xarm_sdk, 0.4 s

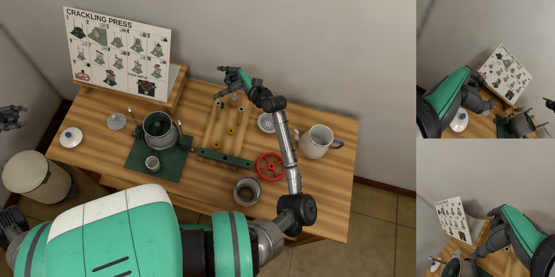R 589 -217 324, 16 89 -43, 98 -18 1, 71, tips 15 -12 123, 16 105 124, 6 44 80, -10 39 72, -21 38 70. L 529 478 253, 17 -97 -14, -98 -17 0, 24, tips 15 -20 124, 15 -73 126, 6 -44 74, -10 -40 66, -22 -39 59. Base. Camera 1 -149 1202, 39 -2 -92, -5 -100 0
right.set_servo_cartesian([589.0, -217.3, 323.7, 179.2, -64.7, 80.6])
right.set_gripper_position(632)
right.move_thumb(15.1, -12.2, 123.0)
right.move_index(15.7, 104.5, 124.2)
right.move_middle(5.9, 43.9, 79.8)
right.move_ring(-10.1, 39.3, 72.2)
right.move_little(-21.3, 37.5, 70.2)
left.set_servo_cartesian([528.9, 477.9, 252.6, 178.6, -81.7, -78.6])
left.set_gripper_position(210)
left.move_thumb(14.6, -19.8, 124.2)
left.move_index(15.0, -73.3, 125.8)
left.move_middle(6.5, -43.8, 73.9)
left.move_ring(-10.0, -40.1, 65.7)
left.move_little(-21.7, -39.5, 59.5)
base.move(0.0, 0.0, 0.0)

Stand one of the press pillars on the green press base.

right.set_servo_cartesian([590.7, -218.8, 314.0, 176.9, -61.2, 84.6])
right.set_gripper_position(550)
right.move_thumb(15.2, -3.8, 124.0)
right.move_index(15.5, 96.6, 124.9)
right.move_middle(5.9, 43.5, 74.8)
right.move_ring(-10.2, 40.1, 66.3)
right.move_little(-21.1, 38.9, 60.5)
left.set_servo_cartesian([528.8, 477.7, 252.8, 178.6, -81.7, -78.6])
left.set_gripper_position(211)
left.move_thumb(14.7, -19.4, 124.2)
left.move_index(15.0, -72.3, 125.7)
left.move_middle(6.5, -43.9, 74.1)
left.move_ring(-10.1, -40.2, 65.8)
left.move_little(-21.5, -39.5, 59.5)
base.move(0.0, 0.1, 0.0)
